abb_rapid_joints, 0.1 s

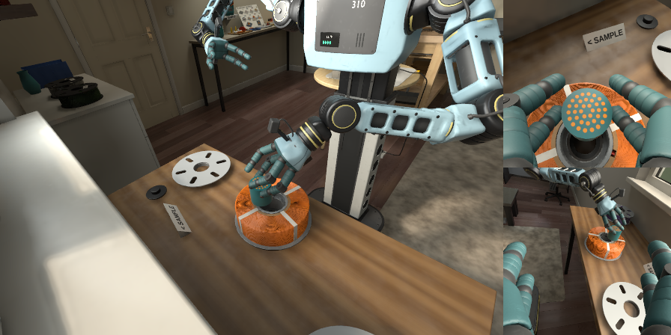R joints 18 130 -51 123 19 67 129, 332 -308 301, 23 93 -29, 96 -17 23, 112, tips 19 -66 131, 19 66 131, -19 66 131, -19 -66 131. L joints 33 36 -47 106 -145 49 -72, 578 43 136, 66 -46 -60, -57 -82 0, 40, tips 18 28 131, 19 -28 131, -19 -31 131, -19 31 131. Torso joints 716. Camera 847 344 478, -52 -61 -60, -71 70 -9
T_ROB_R: MoveAbsJ [17.7,130.2,-50.6,123.3,18.8,67.4,129.0], vmax, fine, tool0;
T_ROB_R: g_MoveTo 111.7;
T_ROB_R: Set_thumb [18.6,-65.9,131.2];
T_ROB_R: Set_index [18.6,65.7,131.2];
T_ROB_R: Set_middle [-18.6,65.7,131.2];
T_ROB_R: Set_ring [-18.6,-65.7,131.2];
T_ROB_L: MoveAbsJ [32.9,35.7,-46.6,106.2,-145.3,49.3,-71.8], vmax, fine, tool0;
T_ROB_L: g_MoveTo 40.4;
T_ROB_L: Set_thumb [18.3,28.2,130.9];
T_ROB_L: Set_index [18.6,-28.4,130.8];
T_ROB_L: Set_middle [-18.6,-31.5,131.3];
T_ROB_L: Set_ring [-18.6,31.2,131.4];
Set_torso [715.5];

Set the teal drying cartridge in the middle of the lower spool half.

T_ROB_L: MoveAbsJ [29.4,39.7,-45.7,110.5,-145.7,48.0,-70.6], vmax, fine, tool0;
T_ROB_L: g_MoveTo 41.1;
T_ROB_L: Set_thumb [18.4,28.9,130.6];
T_ROB_L: Set_index [18.6,-28.7,130.9];
T_ROB_L: Set_middle [-18.6,-10.5,126.3];
T_ROB_L: Set_ring [-18.6,10.3,126.3];
